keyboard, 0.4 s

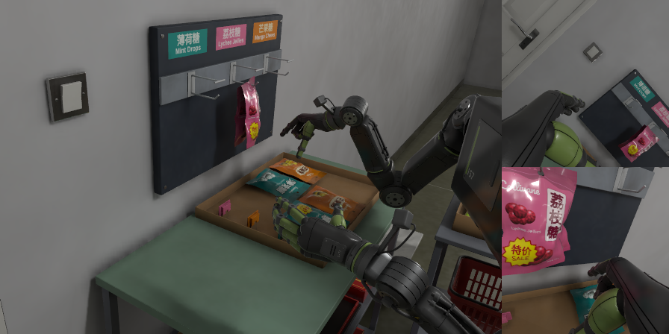R 150 475 1230, -51 86 -1, -36 -21 91, 72, tips 15 -12 123, 16 105 124, 6 43 74, -10 40 66, -21 39 60. L 137 409 735, -14 -2 99, 99 10 14, 96, tips 15 12 123, 21 -106 124, 4 -106 125, -13 -107 122, -28 -104 102. Base. Camera 699, 3 41 91, 100 -6 0

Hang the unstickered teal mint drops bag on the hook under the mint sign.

R> d25 f36 w34 i8 q28 l11 x1 L> w1
